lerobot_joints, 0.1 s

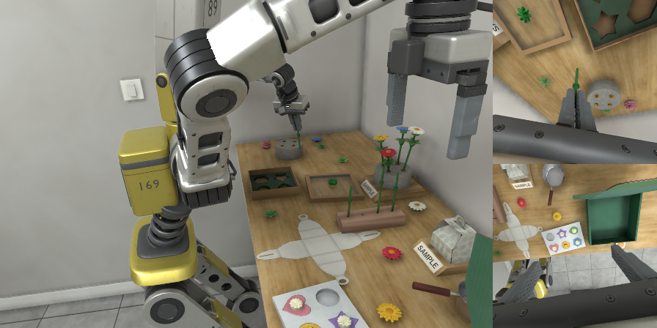R joints 1 141 6 70 139 -111 -9, 323 -461 1243, 0 0 -100, 0 -100 0, 110. L joints 133 59 -124 122 -91 84 -79, 417 289 988, 29 21 -94, -69 73 -5, 4. Torso joints 349. Base. Camera 26 -832 1418, 16 89 -43, 97 -21 -9
{"right_j1.pos": 1.5, "right_j2.pos": 141.3, "right_j3.pos": 5.5, "right_j4.pos": 69.6, "right_j5.pos": 138.6, "right_j6.pos": -110.7, "right_j7.pos": -9.0, "right_grip.pos": 100, "left_j1.pos": 133.5, "left_j2.pos": 59.5, "left_j3.pos": -123.9, "left_j4.pos": 122.1, "left_j5.pos": -90.7, "left_j6.pos": 84.2, "left_j7.pos": -78.8, "left_grip.pos": 4, "t1.pos": 348.9, "forward.pos": 0.0, "left.pos": 0.0, "turn_left.pos": 0.0}

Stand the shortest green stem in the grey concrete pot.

{"right_j1.pos": 1.5, "right_j2.pos": 141.3, "right_j3.pos": 5.5, "right_j4.pos": 69.7, "right_j5.pos": 138.6, "right_j6.pos": -110.6, "right_j7.pos": -9.0, "right_grip.pos": 100, "left_j1.pos": 133.4, "left_j2.pos": 69.7, "left_j3.pos": -123.7, "left_j4.pos": 122.6, "left_j5.pos": -96.1, "left_j6.pos": 88.5, "left_j7.pos": -81.0, "left_grip.pos": 0, "t1.pos": 349.2, "forward.pos": -0.2, "left.pos": 0.0, "turn_left.pos": 0.0}
